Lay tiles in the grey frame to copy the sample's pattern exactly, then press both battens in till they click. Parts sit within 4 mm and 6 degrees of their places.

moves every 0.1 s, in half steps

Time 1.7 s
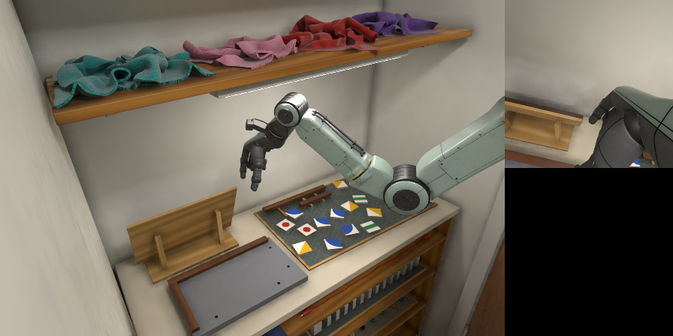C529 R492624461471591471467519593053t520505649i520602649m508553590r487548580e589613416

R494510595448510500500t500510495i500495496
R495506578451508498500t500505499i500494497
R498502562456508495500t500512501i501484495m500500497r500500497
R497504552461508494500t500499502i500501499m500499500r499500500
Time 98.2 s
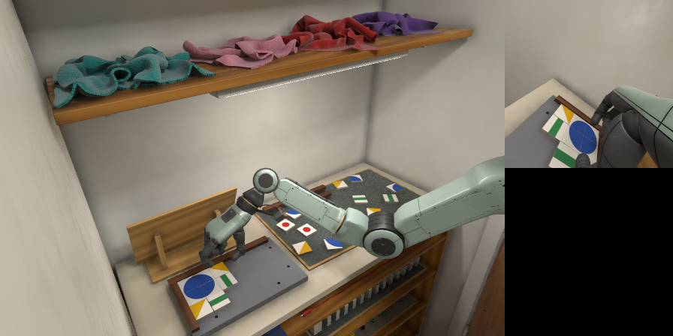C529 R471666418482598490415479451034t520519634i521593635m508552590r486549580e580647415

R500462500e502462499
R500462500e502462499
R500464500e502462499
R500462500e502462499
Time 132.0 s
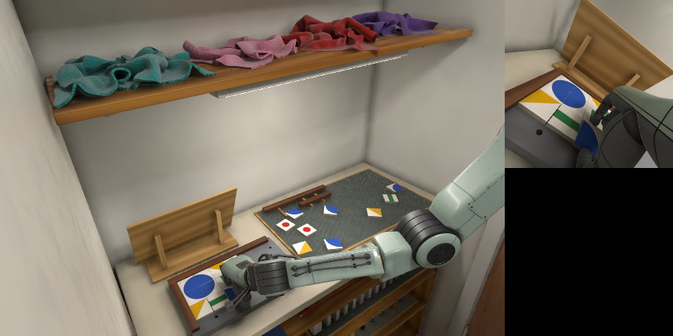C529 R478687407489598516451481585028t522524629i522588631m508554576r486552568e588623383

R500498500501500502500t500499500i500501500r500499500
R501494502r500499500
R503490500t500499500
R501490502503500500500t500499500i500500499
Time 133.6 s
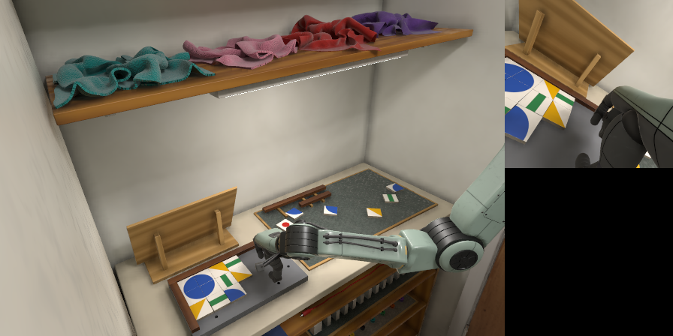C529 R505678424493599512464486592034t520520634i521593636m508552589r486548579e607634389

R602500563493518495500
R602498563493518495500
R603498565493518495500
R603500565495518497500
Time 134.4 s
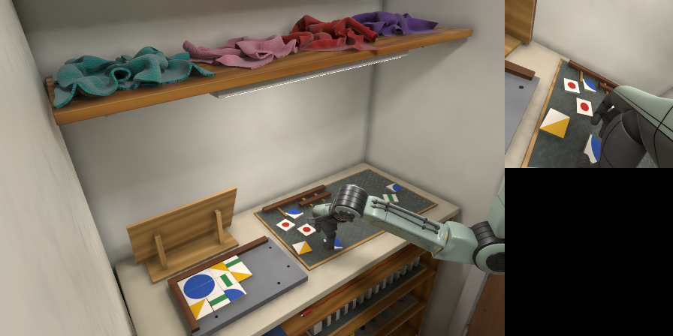C529 R550678450499600502489498599034t521520634i521593636m508552589r486548580e636643393

R568528542496512498500
R539532524499506498500
R516522510500504497500
R504508502
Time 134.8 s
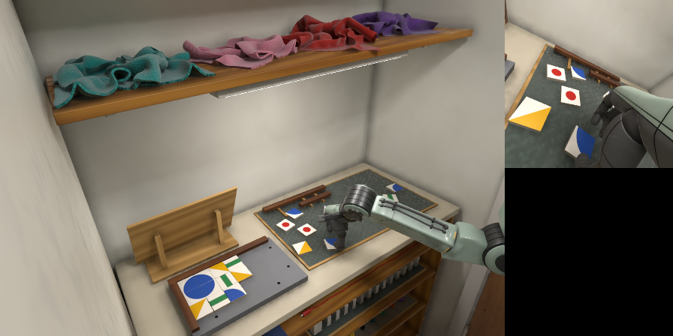C529 R558683455500600500494500600034t521520634i521593636m508552589r486548580e642643392

hold
hold
R500518500
R499536498
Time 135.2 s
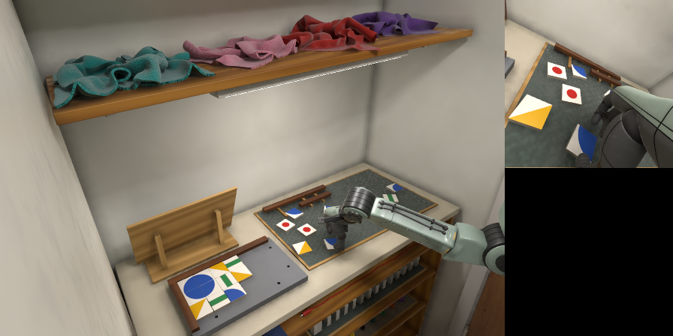C529 R558686455500600500494500600034t521520634i521593636m508552589r486548580e642643392

R499536498
R500526500
R500512500
R502508499
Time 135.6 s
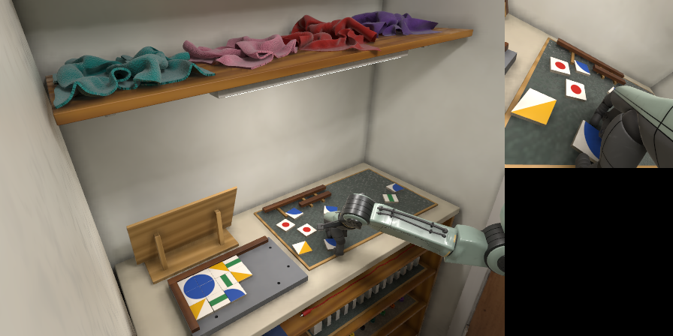C529 R558690455500600500494500600034t520520634i521593635m508552589r486548580e643643392

hold
hold
R501512502t502503495i501496495
R501516502t502507495i501493495
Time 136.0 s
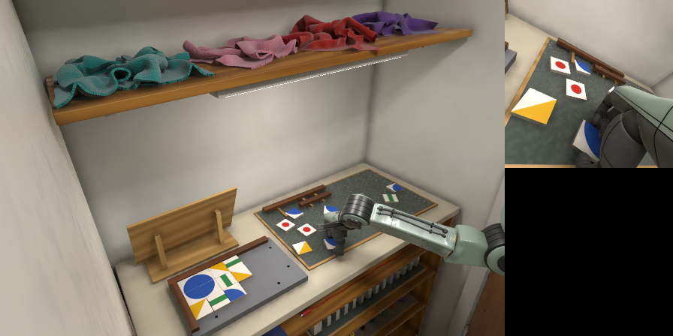C529 R558691455500600500494500600032t521521631i521591632m508552589r486548580e643643392

R500518500t502510496i502490497
R500514500t500503501i500500501
R502514499t499500502i500498500m500500498r500500498
Rt500503501i501496499m500500496r500500496
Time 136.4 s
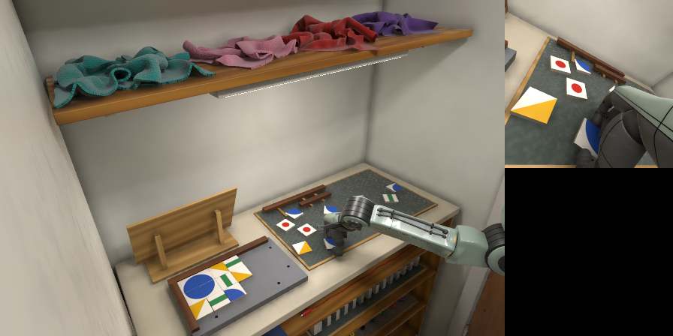C529 R558691455499600501494499600028t522524630i522589631m508553588r486549579e643643392

Rt500504501i501494499
Rt500505500i501493498m500500496r500500496
R502508499t500507497i501492498m500500496r500500497
R502502499m500500496r500500497
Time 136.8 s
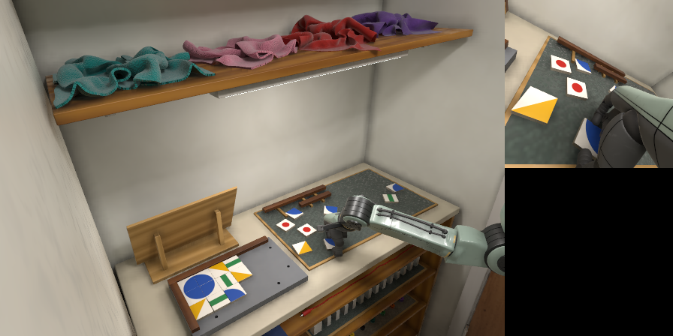C529 R558692455500600500494500600027t522525629i522588630m508553583r486549574e643643392

R502490499m500500496r500501497
R500472497
R492444494501498502500t501506499m500500496r500501497
R477428485503494500500
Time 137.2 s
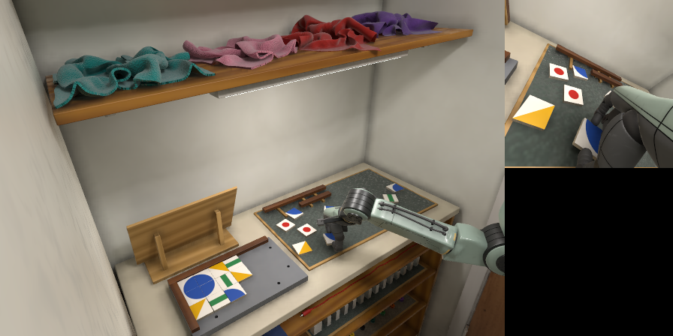C529 R557683454499600501493499600027t522525629i522588630m508553578r486550570e642643392

R442442463504488499500m500501497r500501497
R410468441508482501500
R395488430508478501500
R392498427507478502500m500501499r500501499
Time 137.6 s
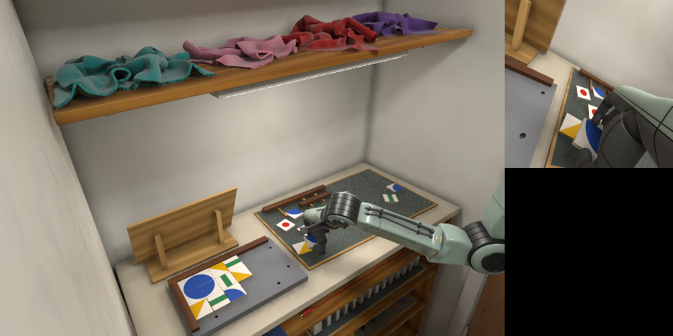C529 R536677441499600507479493598027t522525629i522588630m508554576r486551568e632642393

R393500428508478503500
R393500428508478503500
R392500429507478505500
R393500428507478505500
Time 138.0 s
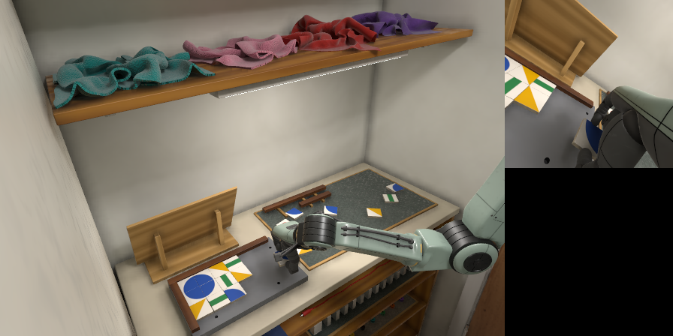C529 R512677426496599513464486592028t522525629i522588630m508554576r486551567e617638391

R395504430508478506500
R400512433507478508500
R424522449504482505500
R453526469503490503500
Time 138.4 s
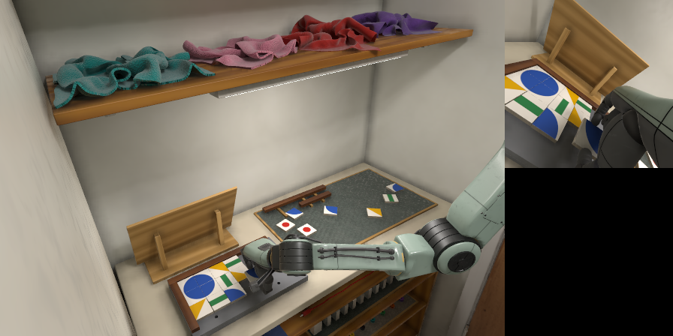C529 R493680413492598518451481585028t522525629i522588630m508554576r486551567e603632386

R478518487
R495506497500498503500
hold
R501500502
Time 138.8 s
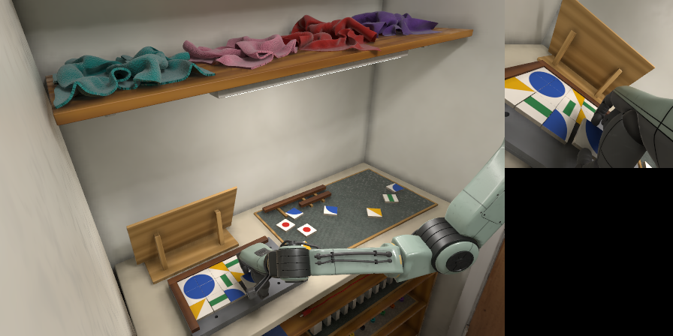C529 R491682412490598518451480585028t522525629i522588630m508554576r486551567e601631385

R500502503498500501500
R500512503
R500522503
R497522503
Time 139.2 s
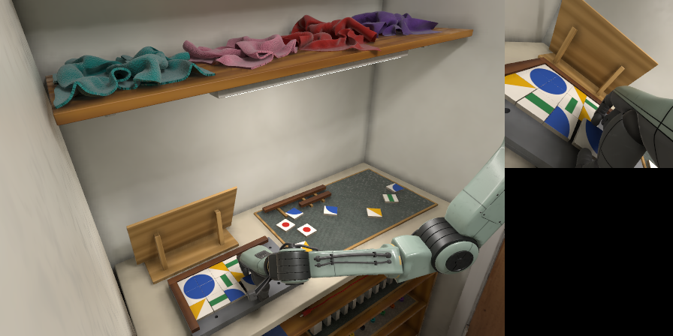C529 R491685413490598517451480585028t522525629i522588630m508554576r486551567e601632386

R496514501
R494508502
R494504502
hold
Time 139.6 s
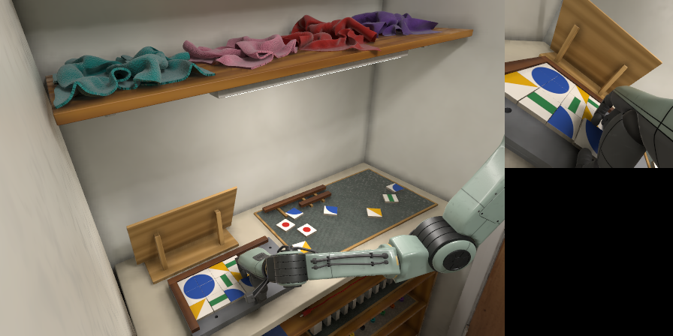C529 R489687413490598517451480585028t522525629i522588630m508554576r486551567e600631386

R500500500
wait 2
Rt500503499i501496499
Rt501500500i500499500
R500498500t500499500i500501500
R500494500
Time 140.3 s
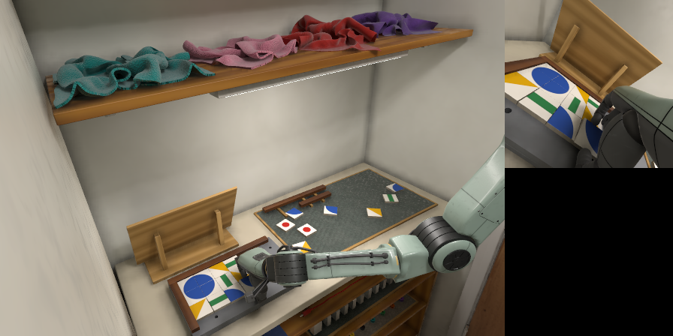C529 R489686413490598517451480585029t523524629i522589630m508554576r486551567e600631386

R500490500503500500500t500499500i500501500
R500490503t499498500i499501502
R497494508500500500500t498495504i498504506
R493498511t497497504i499503505m500499505r500498504
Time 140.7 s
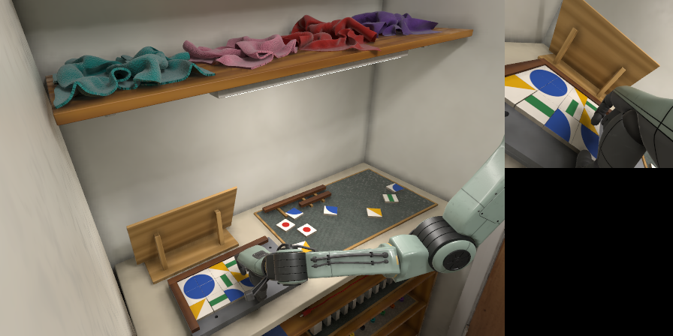C529 R489685414489598518451479584033t522521630i521592633m508554576r486551567e600631386

R495496510m500498509r500499506
R498490504t498500502i500499500m500498509r500499506
R502476499r500499506
R504464502t501500501m500500503
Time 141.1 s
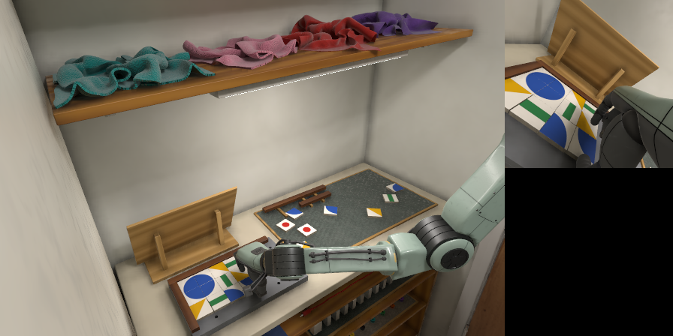C529 R488682415490598518451479584034t519519634i521593636m508552585r486550575e599630386

R519472531496498498500m500500503r500499504
R535490565493496495500m500500503
R548500590492494494500r500500502
R553498602490494495500
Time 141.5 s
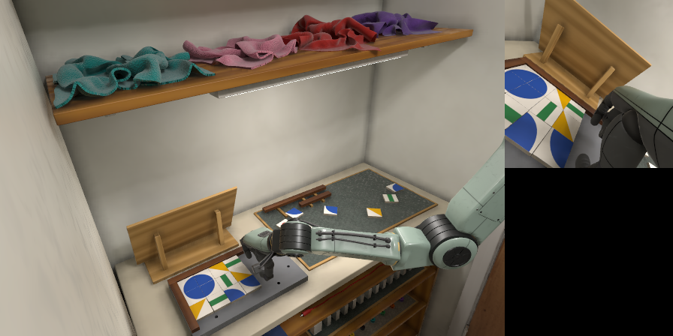C529 R496678427492599513448484584034t520519635i521593636m508552588r486549578e606634392

R556496605490494495500m500500501r500500501
R555496603492494494500
R556498602492496494500
R554498603492496494500
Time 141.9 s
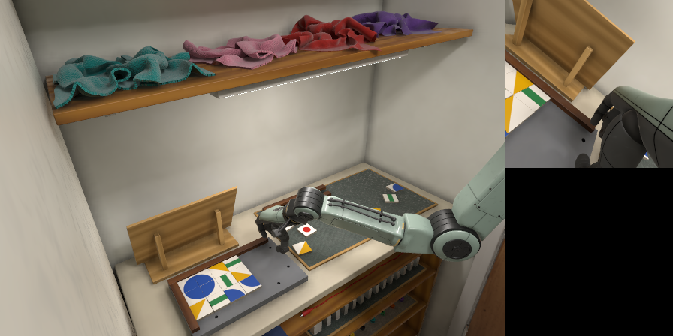C529 R509678450495600506443493582034t520519635i521593636m508552589r486549579e614636400

R554498603492494494500
R554496603492494494500
R554496603492496494500
R554498603492496491500
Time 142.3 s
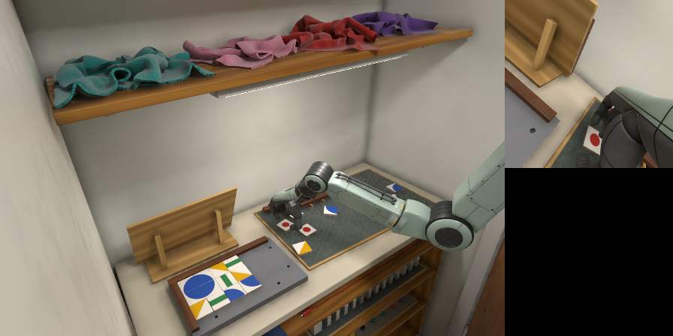C529 R522677472500600498440501580034t520519635i521593636m508552589r486549579e616636409

R555498601492494491500
R549496595492494494500
R541500575495496494500
R529500552497498497500
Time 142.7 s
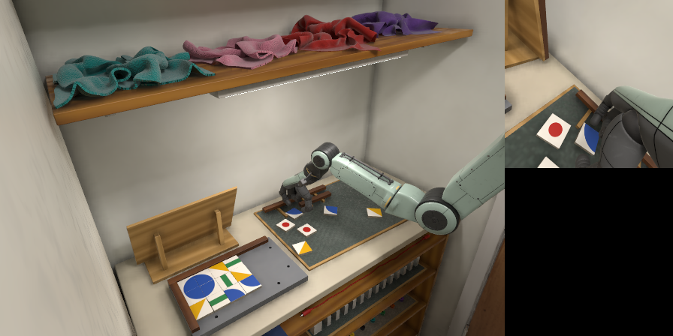C529 R533677492506600492436510577034t520519635i521593636m508552589r486549579e616633420

R514500525
hold
hold
hold
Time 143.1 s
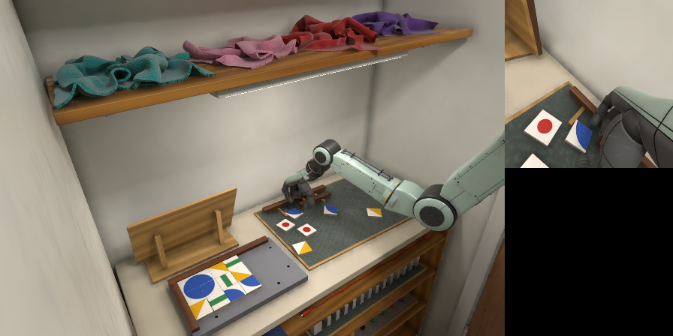C529 R535677495506599492436510576034t520519635i521593636m508552589r486549579e616632421

hold
Rt500497506i499504506
Rt499494511i499506511
R499500498t499492512i499506512
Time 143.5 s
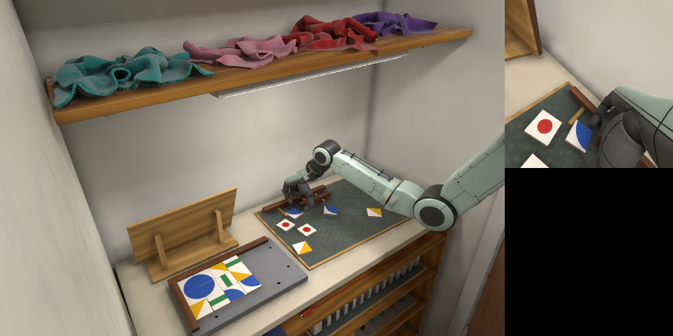C529 R535677495506599492436510577040t520516641i520597642m508552589r486549579e616632421

R499502498500500497500t500492508i500509508
R500504500t501490504i500511504
R500506500500500500500t503490501i500511501
R500508500t503492500
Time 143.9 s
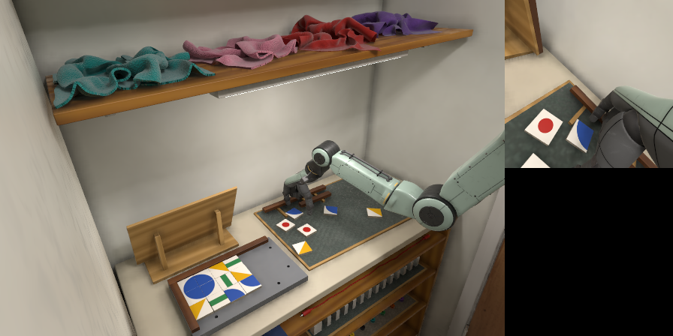C529 R535678495507599492437511577060t521502649i519612650m508552589r486549579e615632421

R500510500t499495500
R500510500
R500512500
R500514500
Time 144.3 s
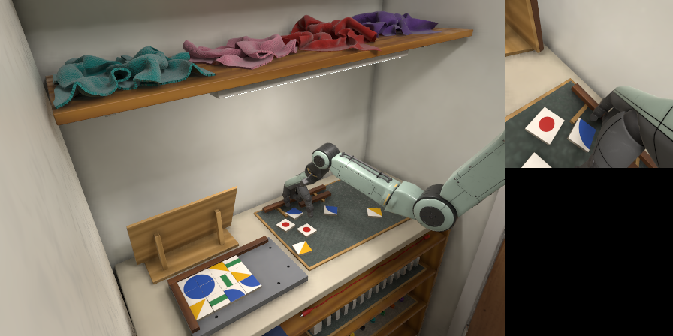C529 R535681495507599492437511577065t520499649i519613650m508552589r486549579e616632421

R500512500
R500512500
R502512499
R502510499
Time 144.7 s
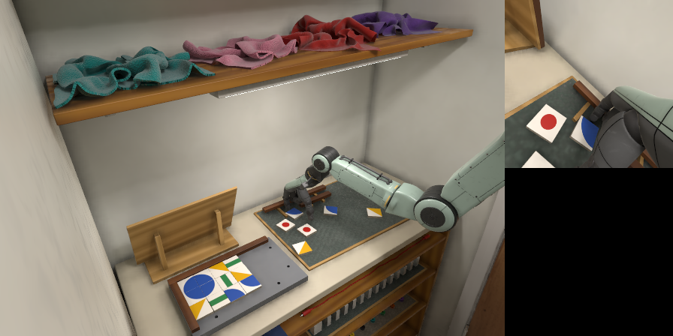C529 R535684495507599492437511577065t520499649i519613650m508552589r486549579e616633421

R503506497
R509502489
R514500483
R510500487
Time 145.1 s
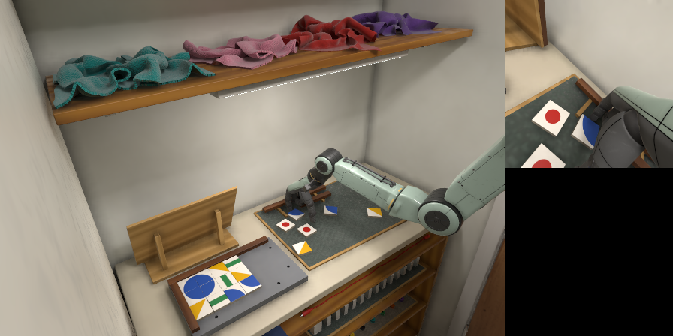C529 R537684492507599492437510577065t520499649i519613650m508552589r486549579e618634419

hold
hold
hold
hold
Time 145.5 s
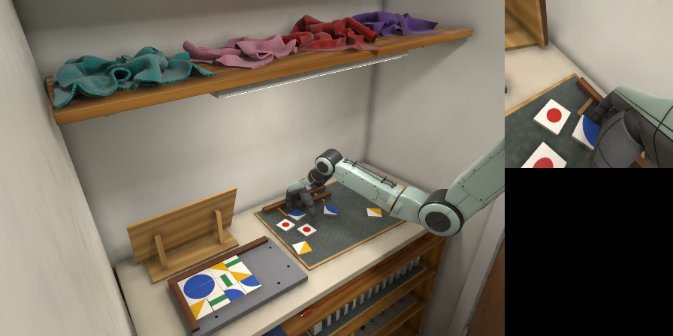C529 R537684492507599492437511577065t520499649i519613650m508552589r486549579e618634418

R501490502501500502500i500499500
R498484504504500505500t499504500i500495500
R485492516509500508500t499507500i500492500
R477504525513500510500t500510500i500490500
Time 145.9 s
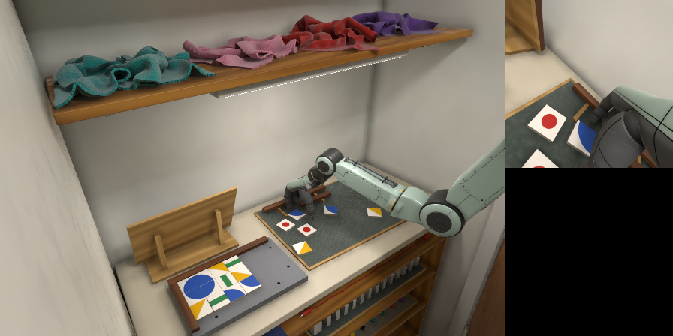C529 R535682495503600497436504577057t519504649i519607650m508552589r486549579e619634418

R484506519509500508500t500509498i500490494
R495502507t500509493i501490488
Rt501510487i500495492
Rt500504493i501496492
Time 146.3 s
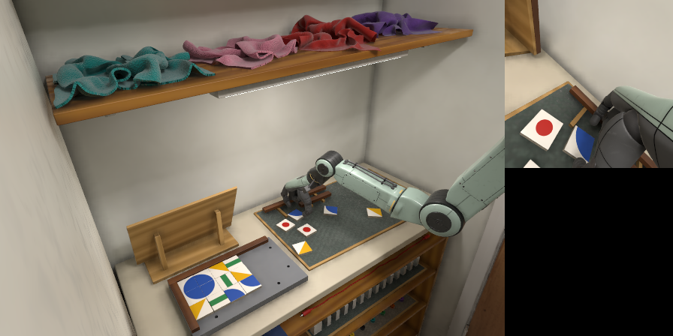C529 R533683497500600500436500577037t520517640i520595640m508552589r486549579e619634418

Rt501502494
Rt501503495i501497496
R500502500t500502498i500500501
R499502498500498500500t500501498i500501500
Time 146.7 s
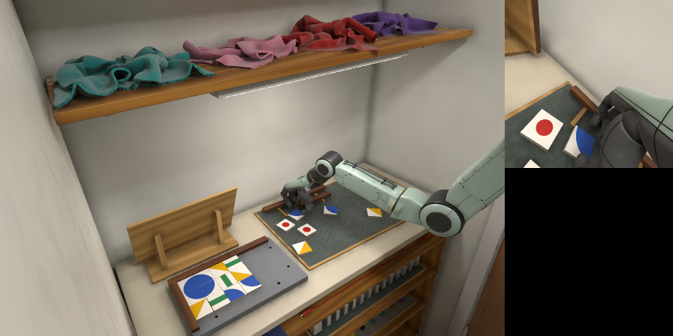C529 R533683497500600500436500577034t521519636i521593637m508552589r486549579e619634418

R499502498
hold
Ri500500499
hold
R501502502
R501518502
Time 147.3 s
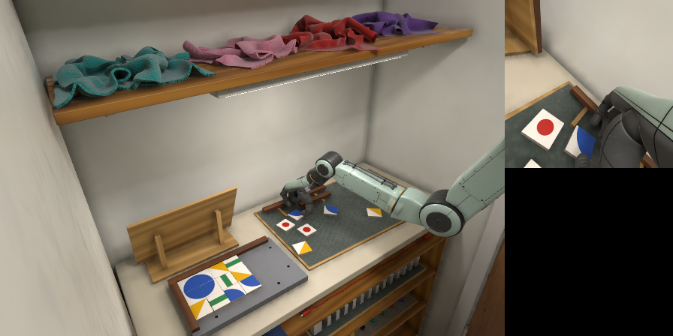C529 R533684497500600500435500576034t521520634i521593635m508552589r486549579e619634418

R500536500
R500536500
R500524500501500502500
R502512499
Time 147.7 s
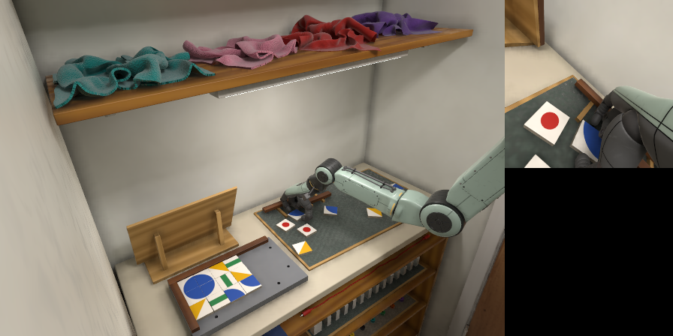C529 R533690497500600500435500576034t521519634i521593635m508552589r486549579e619635418

hold
hold
hold
R500510500t501503495i501497495
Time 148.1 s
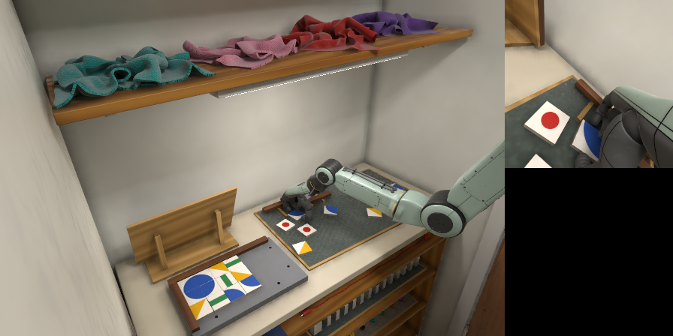C529 R533690497500600500436500576034t521520634i521593635m508552589r486549579e619635418

R500516500t502507495i502493495
R500518500t502510496i502491497
R500514500t500502501i500500501
Ri500498500m500500499r500500499
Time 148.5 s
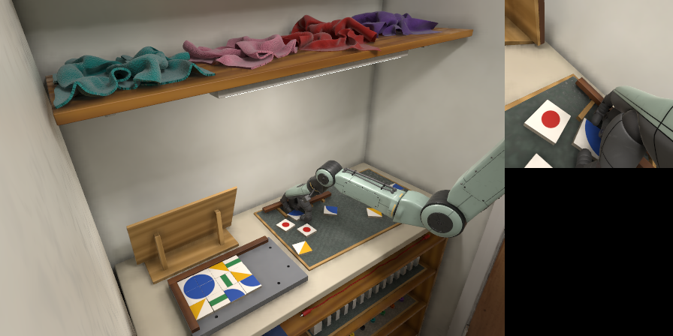C529 R533691497499600500436499576027t522524629i522588631m508552589r486549579e619635418

R500514497t499503501i500496499m500500496r500500496
Rt500505501i501495499
R502512499t500505500i501493498m500500496r500500496
R502508499t501508498i501492498m500500496r500500497
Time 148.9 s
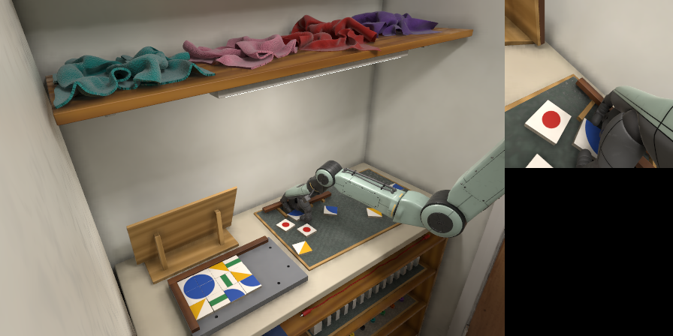C529 R533691497499600500436499577027t521524630i522588631m508552585r486549575e619635418

R502502499t501508497m500500496r500500497
R502490499m500500496r500501497
R500472497
R495444494500496500500m500500496r500501497
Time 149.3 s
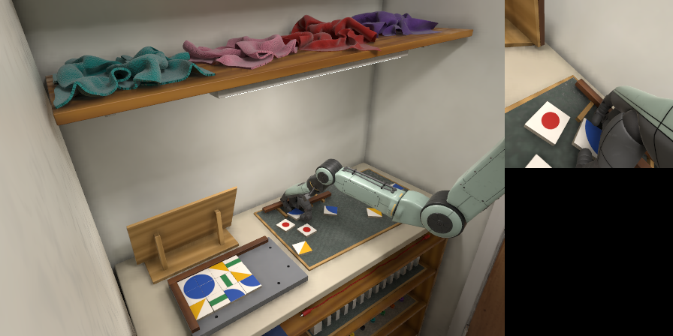C529 R533689497500600500436500576026t522525629i522588631m508552580r486550572e619635417

R488428484501488502500
R469442458503470503500m500501497r500501497
R451470434504452505500
R443488425505446506500
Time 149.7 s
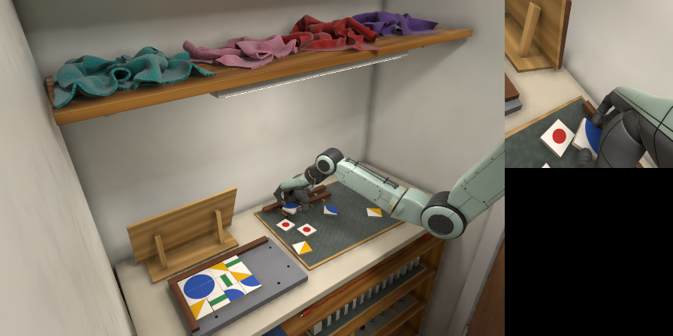C529 R526677488497600502420496560027t522525629i522588631m508553577r486551568e619635416

R442496423504444507500
R442500420501444507500
R444500422501444507500
R442500423499444508500
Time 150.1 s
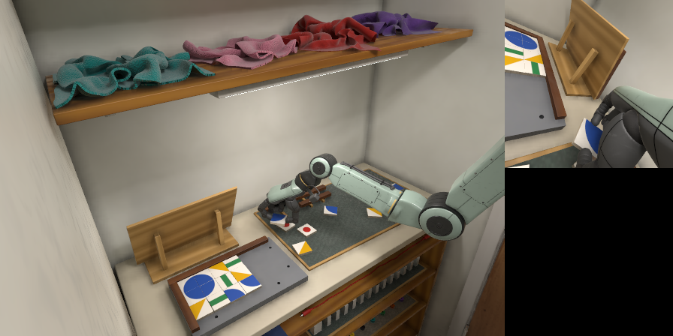C529 R513677471492600503403491522027t522525629i522588631m508553577r486551568e616634415

R441500425498444510500
R443502425498444510500
R442502423498444510500
R442504426497446508500
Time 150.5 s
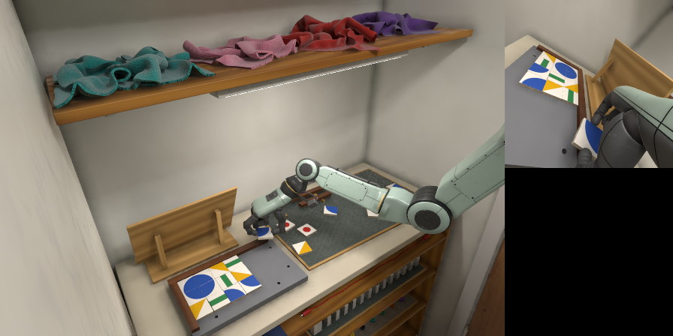C529 R500677454485599498403485480027t522525629i522588631m508553577r486551568e607630418

R444510429495448507500
R456520446495460507500
R472526464495474504500
R488518484498488501500
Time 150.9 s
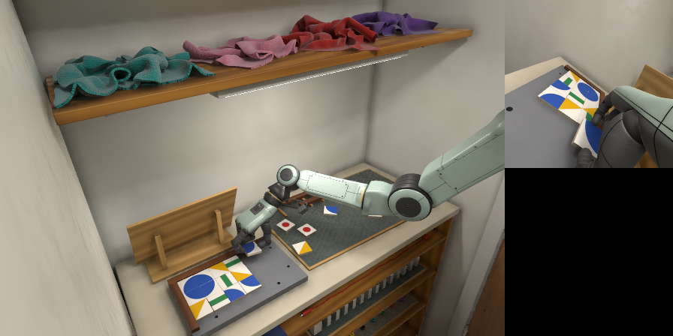C529 R490681442483598491415481452027t522525629i522588631m508553577r486551568e596622422

hold
R502500499498500501500
hold
hold
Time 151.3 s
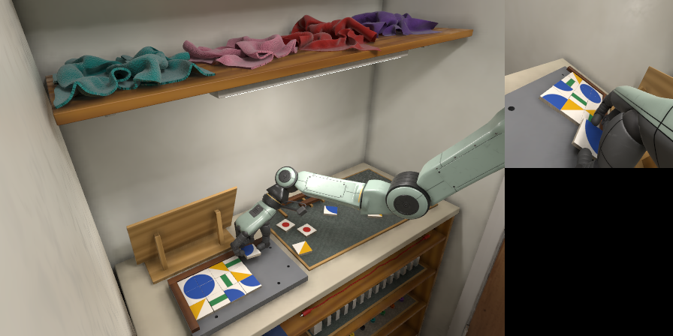C529 R489682441483598490415480451027t522525629i522588631m508553577r486551568e595622422

hold
hold
R500510500
R498522501500498503500
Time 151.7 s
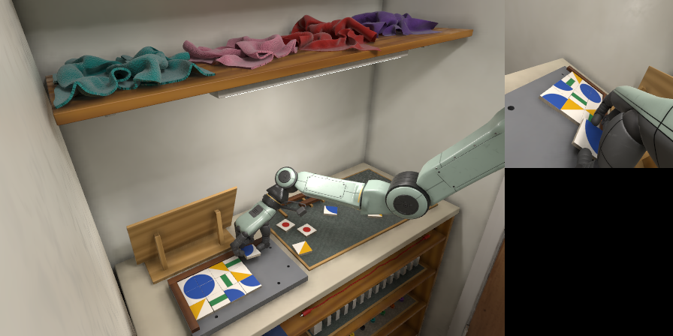C529 R489683441483598490415480451027t522525629i522588631m508553577r486551568e595622422

R496522501
R494514502500500500500
R494506502
R494502502t499506499m500501499r500501499
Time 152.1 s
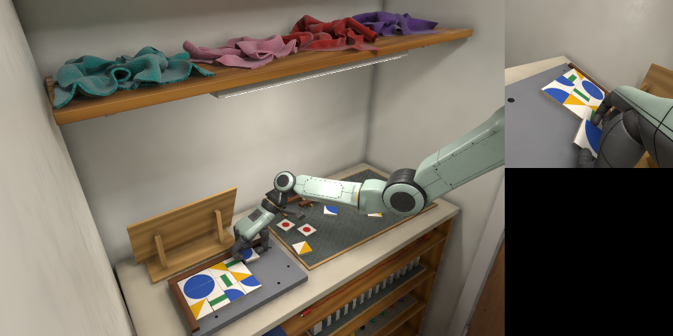C529 R488686442482598490416479450027t522525629i522588631m508553577r486551568e593620423

hold
hold
hold
R499502498t500503499i501496499
Rt501500500i500499500
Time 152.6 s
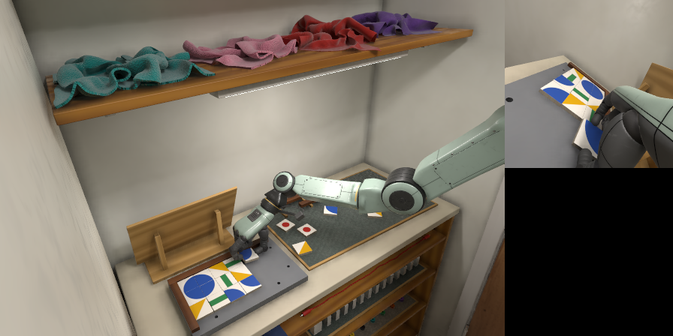C529 R488686442482598490416479450028t522524629i522588631m508554576r486552567e593619424

R500498500t500499500i500501500
R500494500
R500490500t500499500i500501500
R500490500t500498500
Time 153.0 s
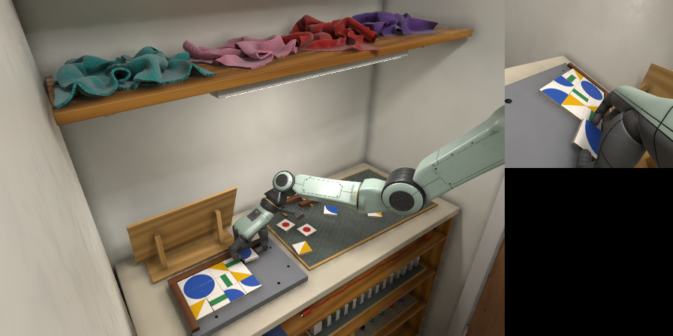C529 R487686442482598490416479450030t522523629i522590631m508554576r486552567e593620423

R495494497t497496504i498504505m500499502r500499502
R489498493t498497504i499503505m500499507r500498506
R492496494
R497490497t498500502m500500507r500499507
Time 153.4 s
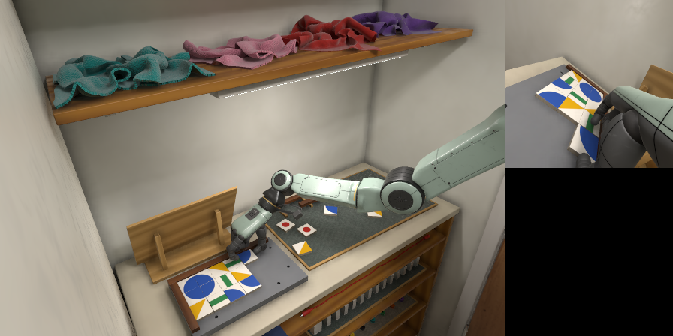C529 R486684441482598490416479450035t520519633i521593636m508553581r486550572e592619423

R500474500t500500501m500499506r500499506
R507464502500502500500t501500501m500499505
R535474510502506496500t502500500m500500504r500499503
R567490516503508492500
